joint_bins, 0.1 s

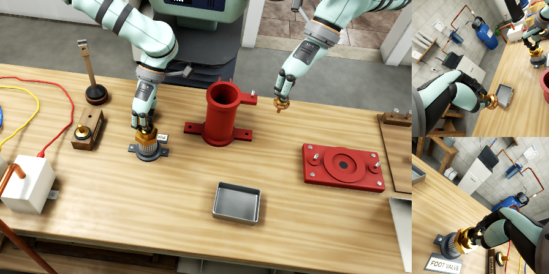R joints 123 42 -103 106 -137 89 -93, 549 -44 121, 1 0 -100, 96 -29 1, 6, tips 13 30 104, 18 48 106, 3 48 105. L joints 104 87 -62 103 125 -84 40, 551 253 302, 0 0 -100, -88 48 0, 6, tips 13 -29 104, 18 -49 105, 4 -48 105. Torso joints 157. Base. Camera 1055 132 803, -59 -3 -81, -14 99 7

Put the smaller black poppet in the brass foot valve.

128 128 128 128 128 128 128 17 128 127 128 128 129 128 128 129 128 128 128 128 128 128 128 128 0 128 128 128 128 128 128 128 128 128 128 128 128 128
